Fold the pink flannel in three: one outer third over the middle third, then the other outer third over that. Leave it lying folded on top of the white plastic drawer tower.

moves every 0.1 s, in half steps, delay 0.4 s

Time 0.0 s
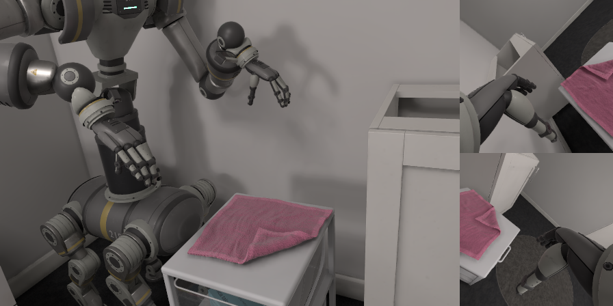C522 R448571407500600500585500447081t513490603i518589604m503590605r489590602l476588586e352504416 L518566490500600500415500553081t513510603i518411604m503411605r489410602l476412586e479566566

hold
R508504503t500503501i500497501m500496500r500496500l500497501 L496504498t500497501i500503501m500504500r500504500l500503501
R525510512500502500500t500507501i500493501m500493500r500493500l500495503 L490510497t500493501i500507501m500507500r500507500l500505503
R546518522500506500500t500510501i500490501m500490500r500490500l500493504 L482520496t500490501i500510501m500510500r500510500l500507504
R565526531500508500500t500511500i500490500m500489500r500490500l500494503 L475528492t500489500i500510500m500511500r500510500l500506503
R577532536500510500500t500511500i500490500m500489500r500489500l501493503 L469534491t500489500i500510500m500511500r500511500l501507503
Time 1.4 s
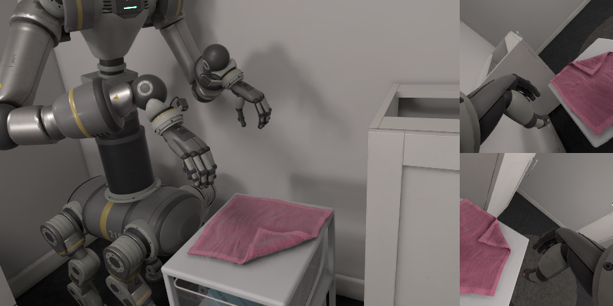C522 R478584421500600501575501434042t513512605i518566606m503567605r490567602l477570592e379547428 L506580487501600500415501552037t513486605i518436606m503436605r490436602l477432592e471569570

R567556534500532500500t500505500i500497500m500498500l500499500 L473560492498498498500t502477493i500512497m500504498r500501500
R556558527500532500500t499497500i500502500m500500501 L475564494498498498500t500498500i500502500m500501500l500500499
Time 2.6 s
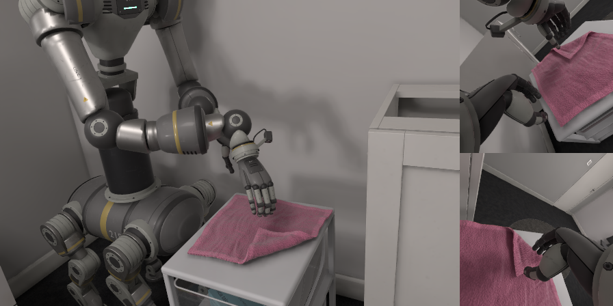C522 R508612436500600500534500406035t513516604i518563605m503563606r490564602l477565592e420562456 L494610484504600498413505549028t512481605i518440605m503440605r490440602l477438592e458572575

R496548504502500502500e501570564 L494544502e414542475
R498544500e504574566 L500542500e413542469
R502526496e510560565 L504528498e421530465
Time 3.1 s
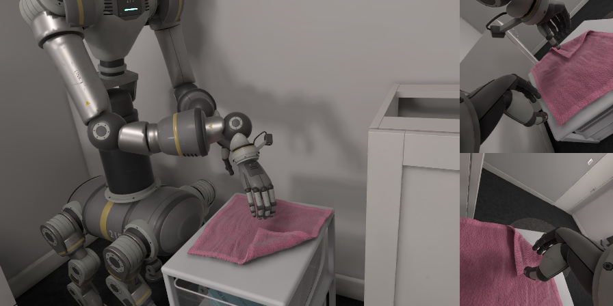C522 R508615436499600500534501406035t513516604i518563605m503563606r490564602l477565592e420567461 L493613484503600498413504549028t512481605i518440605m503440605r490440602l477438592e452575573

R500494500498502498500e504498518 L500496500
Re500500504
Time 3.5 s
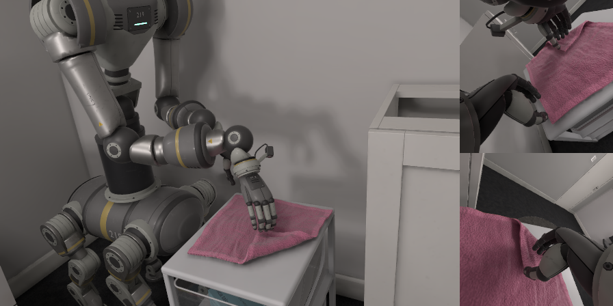C522 R508622435499600501534501406035t513516604i518563605m503563606r490564602l477565592e422579475 L494619483503600498413504549028t512481605i518440605m503440605r490440602l477438592e435581566

R500508500e497498490
R502522500500498500500e494498476
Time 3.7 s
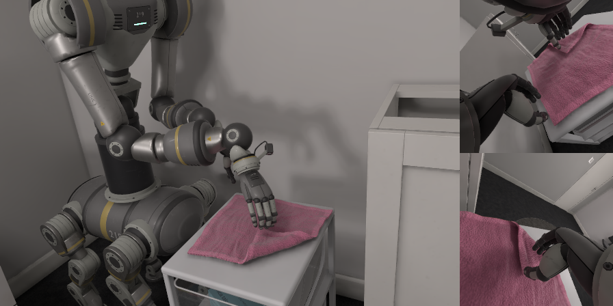C522 R508621435500600500534500406035t513516604i518563605m503563606r490564602l477565592e423579477 L494618484504600497413505549028t512481605i518440605m503440605r490440602l477438592e432581565

R500534500e493498468
R498540500e493498468
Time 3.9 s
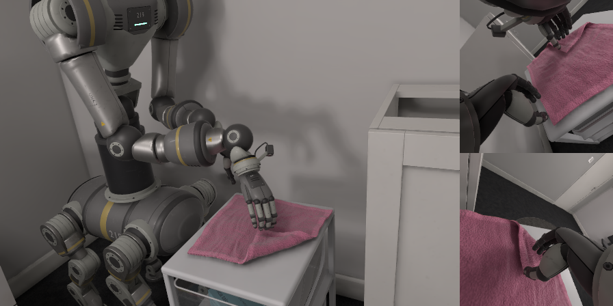C522 R508621435500600500534500406035t513516604i518563605m503563606r490564602l477565592e423579477 L494619483504600497413505549028t512481605i518440605m503440605r490440602l477438592e432581565

R500536500e498498474
R500528500e500498482
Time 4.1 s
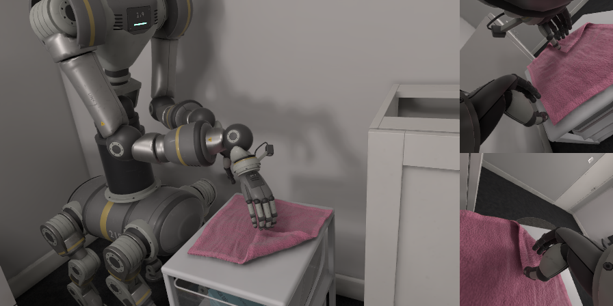C522 R508622435500600500534500406035t513516604i518563605m503563606r490564602l477565592e422579476 L494619484504600497413505549028t512481605i518440605m503440605r490440602l477438592e432581565

R500516500m500500499e499498490
hold
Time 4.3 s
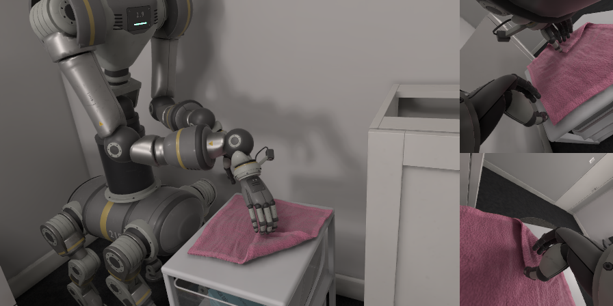C522 R508625435500600500534500406035t513516604i518563605m503563606r490564602l477565592e422579473 L494619483504600497413505549028t512481605i518440605m503440605r490440602l477438592e432581565

Rm500502500
Rm500502501
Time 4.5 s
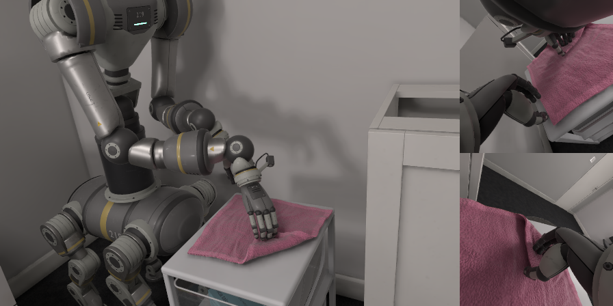C522 R508629435500600500534500406035t513516604i518563605m503563606r490564602l477565592e421578470 L494619483504600497413505549028t512481605i518440605m503440605r490440602l477438592e432581565

Rr500499500l500499500
R498504500t500504500i500497500m500497501r500496500l500495500
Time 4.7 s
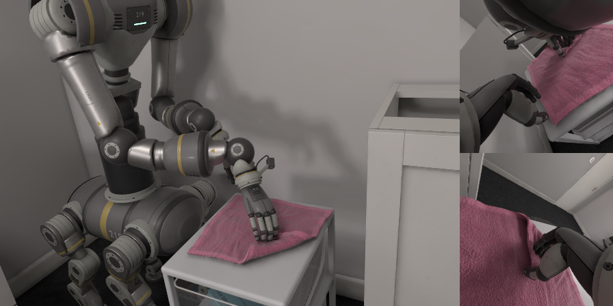C522 R509630435501600499534499406034t513516604i517562605m503562605r490564602l477565592e421578469 L494619484504600497413505549028t512481605i518440605m503440605r490440602l477438592e433581565

R498496498t500507500i500493500m500494501r500492500l500492500e497498488
R500494498t500510500i500490500m500491500r500490500l500490500e498496480
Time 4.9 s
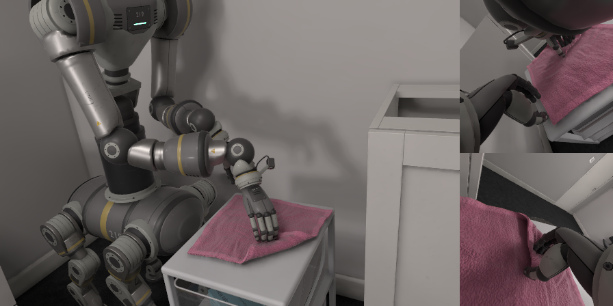C522 R509630435501600499534499406034t513515604i517562605m503562604r490564602l477565592e421578469 L494619484504600497413505549028t512481605i518440605m503440605r490440602l477438592e433581565

R502496496t500511500i500489500m500489500r500489500l500489500e500496482
R502500496t500504500i500496500m500497500r500495500l500496500e501496484
R502502496t500504499i500498499m500499500r500495500l501496500e500496482
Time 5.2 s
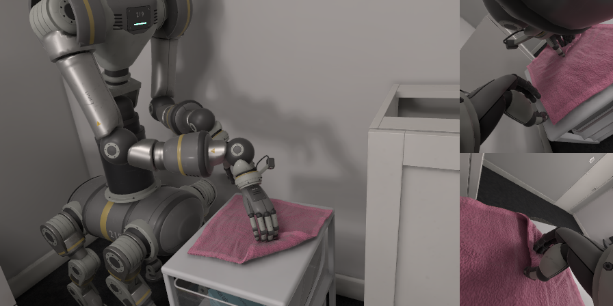C522 R509630435501600499534499406034t513516604i517562605m503562605r490563602l477564592e421578469 L494619484504600497413505549028t512481605i518440605m503440605r490440602l477438592e432581565

R501500494t501509497i500495498m500497499r500495500l501496500e500494482
R501500494t501511496i500494498e501494484
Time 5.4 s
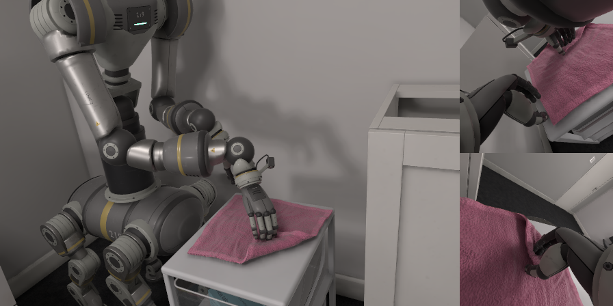C522 R508629435500600500534500406023t513522604i517556605m503557605r490557602l476557592e421578467 L494619483504600497413505549028t512481605i518440605m503440605r490440602l477438592e432581565

R501500494t501509497i500495499e503494484
R502500496t500505499e503496484
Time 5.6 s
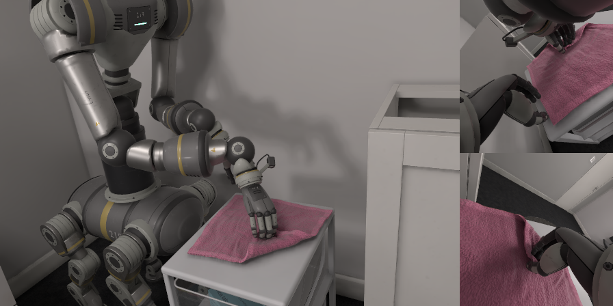C522 R509629434500600500535500406012t513527604i517551605m503552605r490551602l476552592e421577465 L494619484504600497413505549028t512481605i518440605m503440605r490440602l477438592e432581565

R502500496e503496484
R501500494m500498500r500499500l500499500e503494484
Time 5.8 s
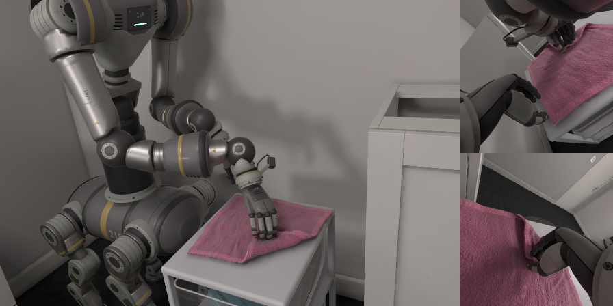C522 R509629434500600500534500406009t513529603i517550604m503552605r489549602l477550592e421577463 L494619483504600497413505549028t512481605i518440605m503440605r490440602l477438592e433581565

Rt500505498i500496499e503494488
R502500496m500497499r500498500l500499500
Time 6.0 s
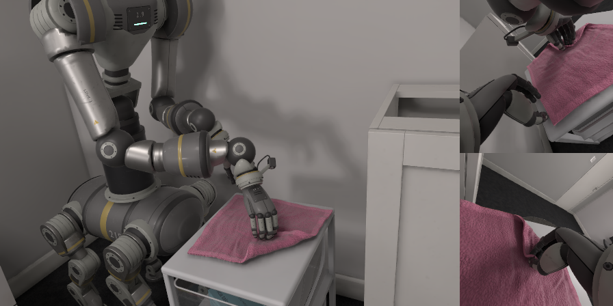C522 R509629433500600500535500406003t514534602i517548604m503549604r490546602l477548592e421576461 L494619483504600497413505549028t512481605i518440605m503440605r490440602l477438592e433581565

Rl500499500
Rt500506498i500496499
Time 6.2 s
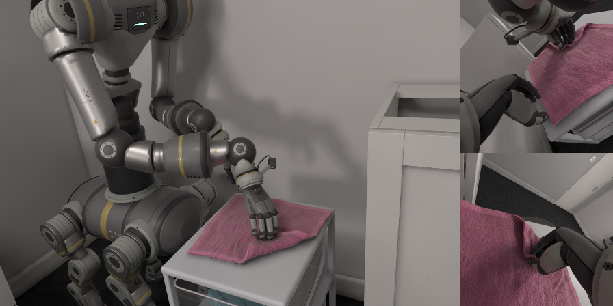C522 R509629433500600500534500406002t513534602i517548604m503550604r490546602l477548592e422576459 L494619483504600497413505549028t512481605i518440605m503440605r490440602l477438592e432581565

R502492496
R503478492
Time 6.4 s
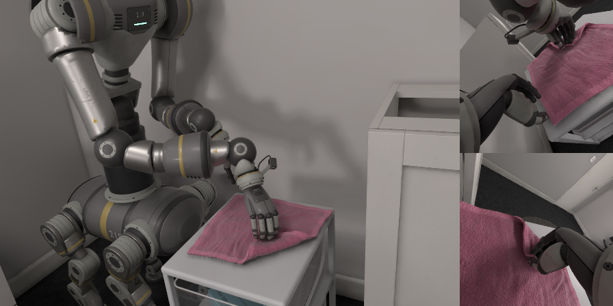C522 R510629432500600500534500406002t513534602i517548604m503549605r490546602l477547592e422575458 L494619483504600497413505549028t512481605i518440605m503440605r490440602l477438592e433581565

R507470485l500499500
R508468481i499495498
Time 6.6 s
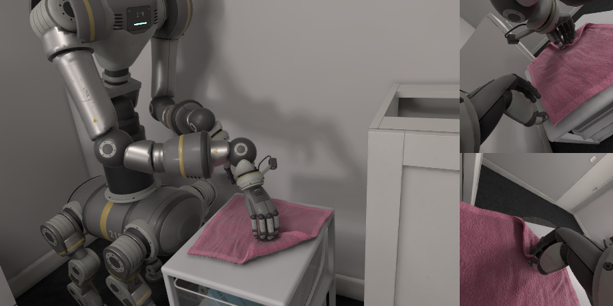C522 R510629432500600500534500406002t513534602i518547604m503549605r490544602l477547592e422575458 L494619483504600497413505549028t512481605i518440605m503440605r490440602l477438592e433581565

R505476484
hold
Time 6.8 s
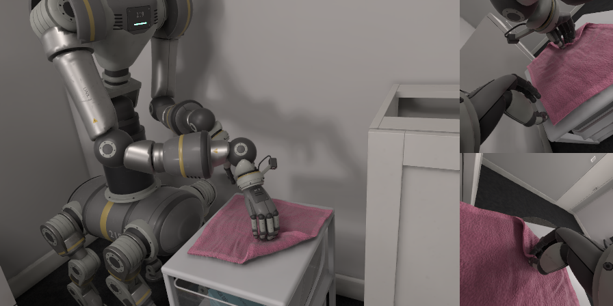C522 R510628431500600500535500406002t513534602i518547605m503549604r490544602l477546592e422575457 L494619483504600497413505549028t512481605i518440605m503440605r490440602l477438592e433581565

hold
hold
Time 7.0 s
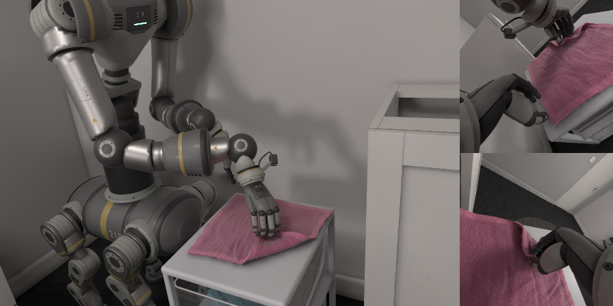C522 R510625430500600500534500406001t513534603i518547605m503549604r490544602l477546592e422574456 L494619483504600497413505549028t512481605i518440605m503440605r490440602l477438592e433581565

R502500498
R505492488
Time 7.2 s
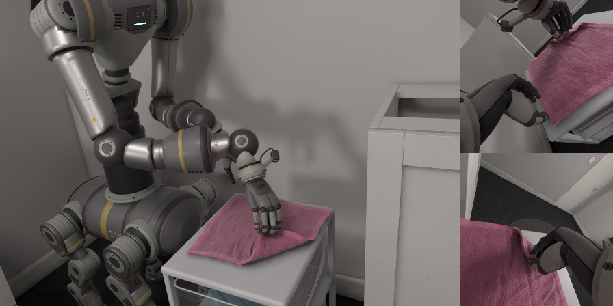C522 R511622428500600500534500406001t513534603i517547604m503549604r490544602l477545592e423574455 L494619483504600497413505549028t512481605i518440605m503440605r490440602l477438592e432581565

R510482473
R516482456
R521488442
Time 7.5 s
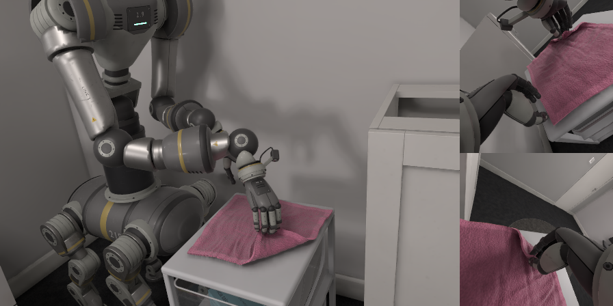C522 R511622428500600500534500406001t513534603i517547604m503549604r490544602l477545592e423574455 L494619483504600497413505549028t512481605i518440605m503440605r490440602l477438592e432581565

R525502436
R525516434
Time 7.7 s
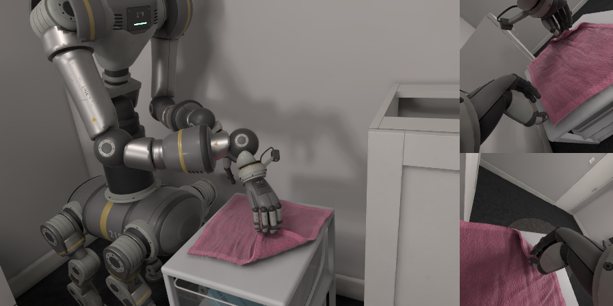C522 R511621427500600500535500406001t513534603i517547604m503549604r490544602l477545592e423573454 L494619483504600497413505549028t512481605i518440605m503440605r490440602l477438592e433581565

R521530444
R516536456
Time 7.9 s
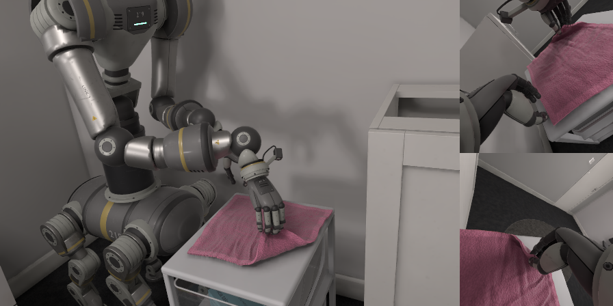C522 R513619422500600500534500406001t513534603i517547604m503549604r490544602l477545592e425572452 L494619483504600497413505549028t512481605i518440605m503440605r490440602l477438592e433581565

R510532471
R507524483
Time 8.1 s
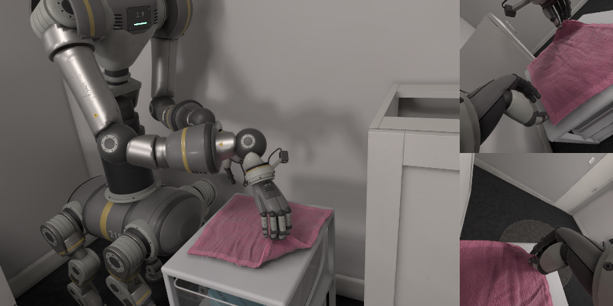C522 R516619415500600500534500406001t513534603i517547604m503549604r490544602l477545592e429569450 L494619483504600497413505549028t512481605i518440605m503440605r490440602l477438592e432581565

R503512492
hold
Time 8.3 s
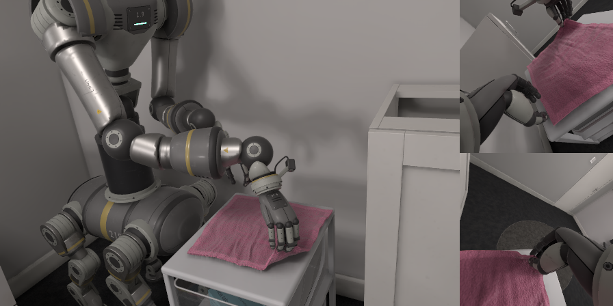C522 R518622409500600500534500406001t513534603i517547604m503549604r490544602l477545592e433567448 L494619483504600497413505549028t512481605i518440605m503440605r490440602l477438592e432581565

hold
Ri500496499
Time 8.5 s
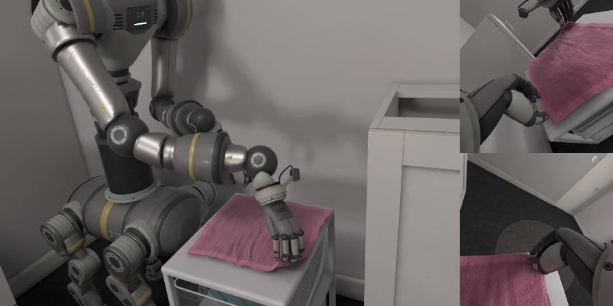C522 R519626405500600500535500406001t513534603i517547604m503549604r490544602l477545592e436565448 L494619483504600497413505549028t512481605i518440605m503440605r490440602l477438592e432581565

R500502500t500501500i501500500m500501500r500504500l499504500
R500502498t500492502i501507501m500507501r500508500l500508501
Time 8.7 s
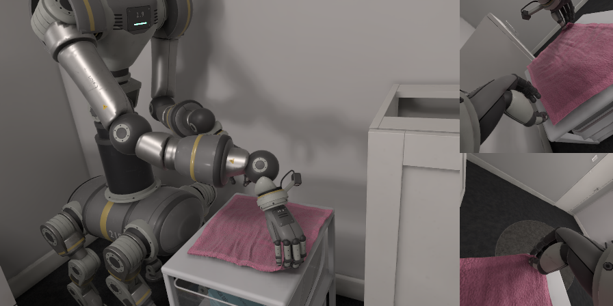C522 R520627404500600500534500406001t513534603i517547604m503549604r490544602l477545592e437564448 L494619483504600497413505549028t512481605i518440605m503440605r490440602l477438592e432581565

Rt500486502i500512501m500510501r500511500l500514500
Rt499485501m500509500
Rt500491500r500509500
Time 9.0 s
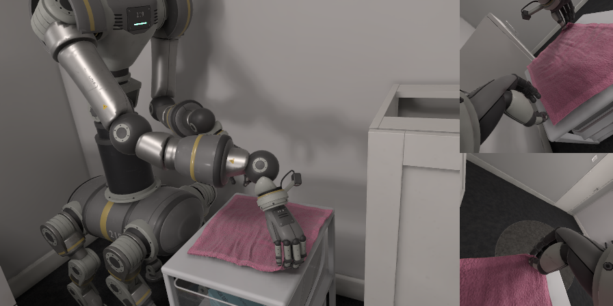C522 R520627404500600500534500406002t513534603i517547605m503549604r490544602l477545592e437564448 L494619483504600497413505549028t512481605i518440605m503440605r490440602l477438592e433581565

Rl500504500
Rt500499500
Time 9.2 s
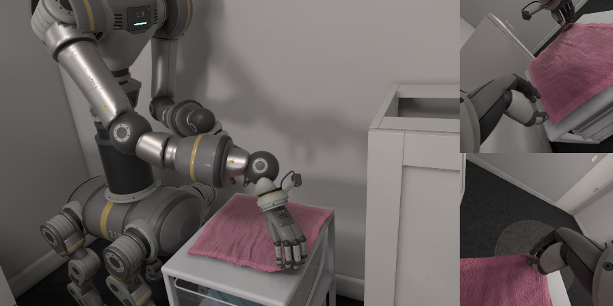C522 R520628404500600500534500406009t513530604i518551605m503553605r490549602l476551592e437564448 L494619483504600497413505549028t512481605i518440605m503440605r490440602l477438592e433581565

hold
R500498498
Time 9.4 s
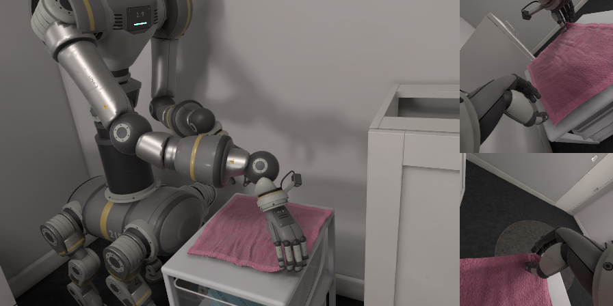C522 R520628404500600500534500406025t513521604i517558606m503559605r489555602l477559592e437564448 L494619483504600497413505549028t512481605i518440605m503440605r490440602l477438592e433581565

R502498496
R503496494
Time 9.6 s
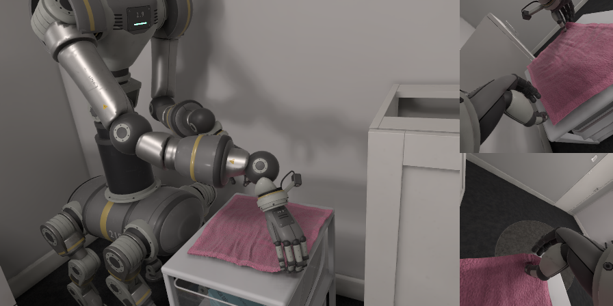C522 R520628404500600500534500406028t513519604i517559606m503560605r489560602l477561592e437564448 L494619483504600497413505549028t512481605i518440605m503440605r490440602l477438592e433581565

R503494494
R499484494
R494472497 L498502498e513504507
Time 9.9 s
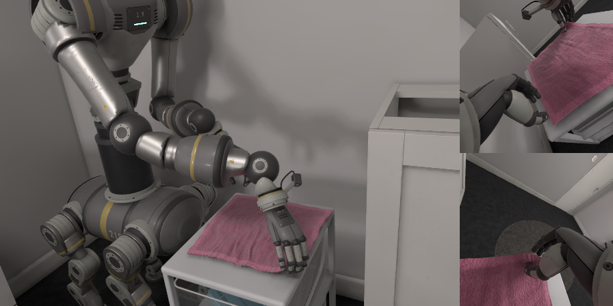C522 R520628404500600500535500406029t513519604i517559606m503560605r489560602l477561592e437564448 L494619483504600497413505549028t512481605i518440605m503440605r490440602l477438592e433581565

R476462504498492500500 L496502496e519504508
R455458516498484500500e424524476 L498504496e519504508
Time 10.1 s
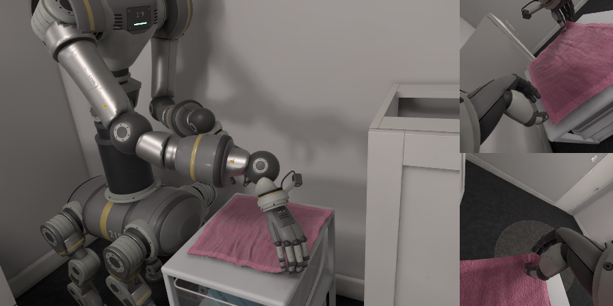C522 R520627403500600500534500406029t513519604i517559606m503560605r489560602l477561592e438564447 L494619483504600497413505549028t512481605i518440605m503440605r490440602l477438592e433581565

R432462528500478498500 L498502496e517502507
R417474539500472498500 L496504496e517502507
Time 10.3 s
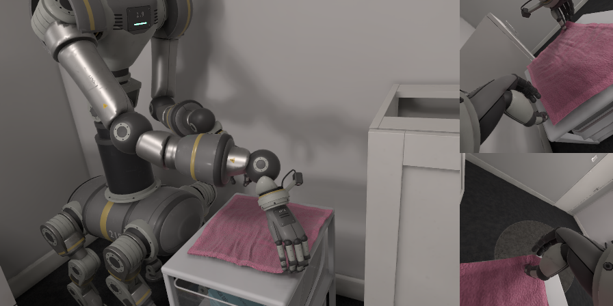C522 R520626403500600500534500406029t513519604i517559606m503560605r489560602l477561592e437563447 L494619483504600497413505549028t512481605i518440605m503440605r490440602l477438592e432581565

R412484546498468500500 Le517504507
R410490550498468500500 L498502496e517504507
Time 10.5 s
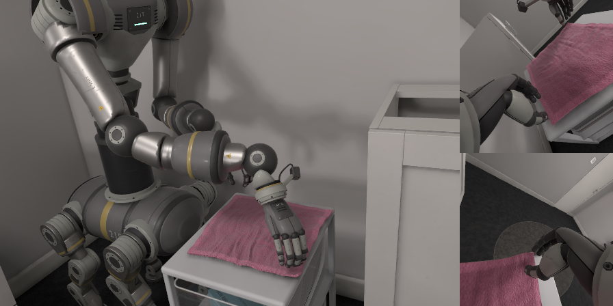C522 R518622403500600499537499407029t513519604i517559606m503560605r489560602l477561592e433565446 L494619483504600497413505549028t512481605i518440605m503440605r490440602l477438592e435581566

R410496550500468498500 L500502498e519502506
R412500550500466498500 L498502498e519502506
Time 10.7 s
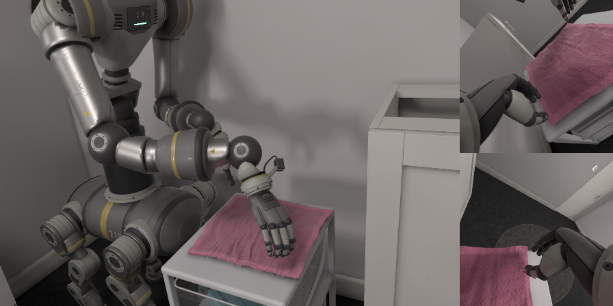C522 R511617406501600499544499410029t513519604i517559606m503560605r489560602l477561592e422568443 L493620483504600497413505549028t512481605i518440605m503440605r490440602l477438592e436581567

R412508550500466498500 L498502498e517502507
R416516547500468498500 L500504498e519502506
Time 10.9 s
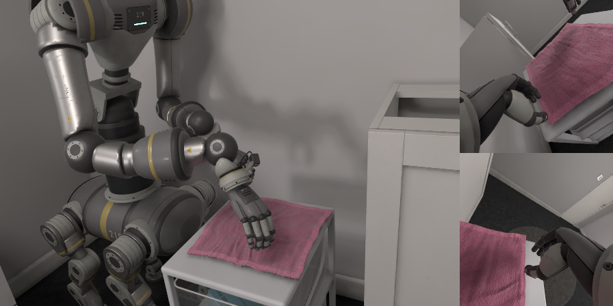C522 R501615411501600498554498416029t513519604i517559606m503560605r489560602l477561592e409570441 L493620482504600497413505549028t512481605i518440605m503440605r490440602l477438592e438582568

R429518540498470498500 Le519500506
R445520533498472500500 L500502500502500500500e519500506
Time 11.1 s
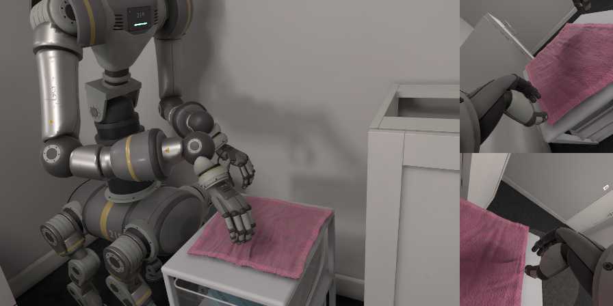C522 R491615416502600498564497423029t513519604i517559606m503560605r489560602l477561592e396570439 L493620482504600497413505549028t512481605i518440605m503440605r490440602l477438592e440582568

R466522521500480500500 L500504500e519500506
R481520510500486500500 Le517502507
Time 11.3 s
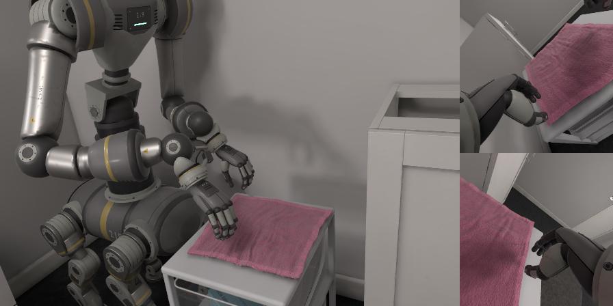C522 R482616422503600498574496432029t513519604i517559606m503560605r489560602l477561592e383568438 L492621482504600497413505549028t512481605i518440605m503440605r490440602l477438592e442582569

R492510503
R498504500
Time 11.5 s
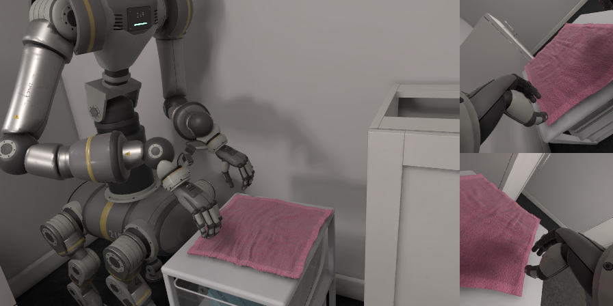C522 R474617426504600497581495441029t513519604i517559606m503560605r489560602l477561592e374564437 L492621482504600497413505549028t512481605i518440605m503440605r490440602l477438592e444582570

R500500500
hold
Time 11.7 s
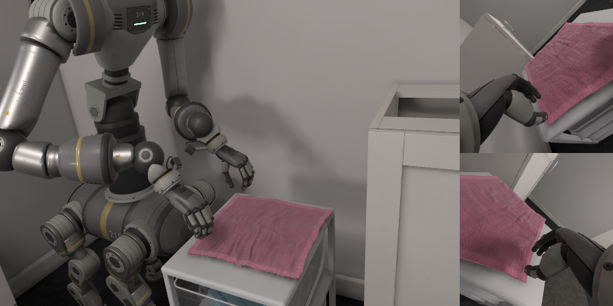C522 R469620429504600497585495448029t513519604i517559606m503560605r489560602l477561592e370561436 L492621482504600498413505549028t512481605i518440605m503440605r490440602l477438592e446582570

R500502500 L500502500
R500512500 L500512500e510500505
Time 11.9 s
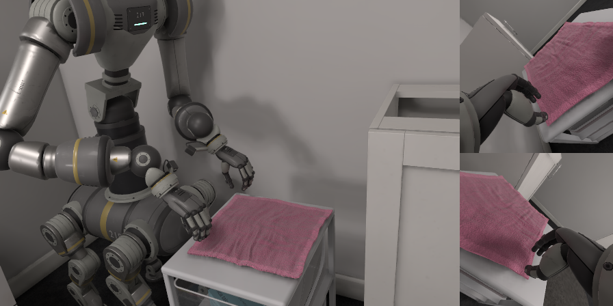C522 R468621429504600497587495451029t513519604i517559606m503560605r489560602l477561592e369561435 L492621482504600498413505549028t512481605i518440605m503440605r490440602l477438592e447583571

R500524500 L500524500e519500508
R502534500 L502534500e527500510
R502538498 L502538500e533498509
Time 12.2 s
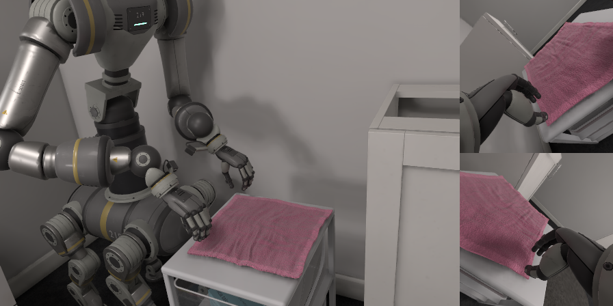C522 R468621429504600497587495451029t513519604i517559606m503560605r489560602l477561592e369561435 L492621482504600498413505549028t512481605i518440605m503440605r490440602l477438592e447583570

R500532498 L502532500e529498508
R500522500 L500522500e520498504
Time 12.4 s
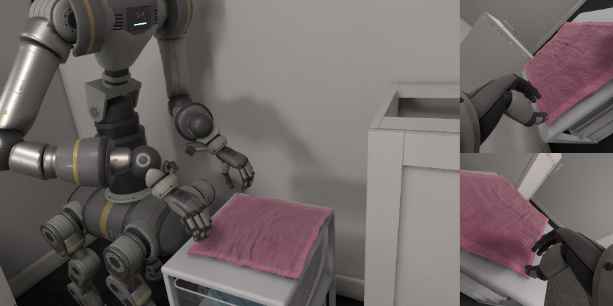C522 R468622429504600497587495451029t513519604i517559606m503560605r489560602l477561592e369561436 L492622482504600498413505549028t512481605i518440605m503440605r490440602l477438592e448582571

hold
hold
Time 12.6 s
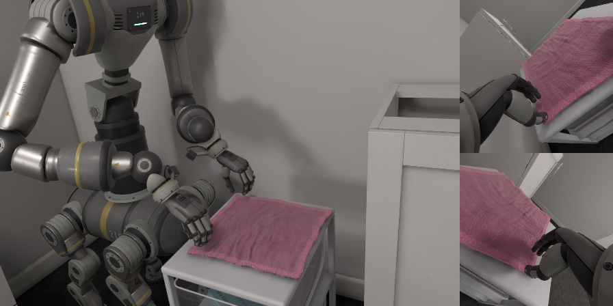C522 R468626429504600497587495451029t513519604i517559606m503560605r489560602l477561592e370562437 L492626482504600498413505549028t512481605i518440605m503440605r490440602l477438592e451582572

R500506500 L500506500t501501500
hold
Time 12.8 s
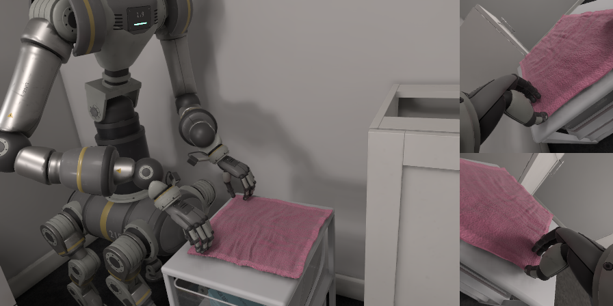C522 R468629429504600497587495451029t513519604i517559606m503560605r489560602l477561592e370563438 L493630482504600498413505549028t512481605i518440605m503440605r490440602l477438592e454582572

Rt500501501i500497500m500499501r500498500l500499500 Lt501499500i500501500m500501500r500502500l500501500
Rt501505501i500494500m500495501r500494500l500495500 L502504500t501495500i500505500m500505500r500505500l500505500
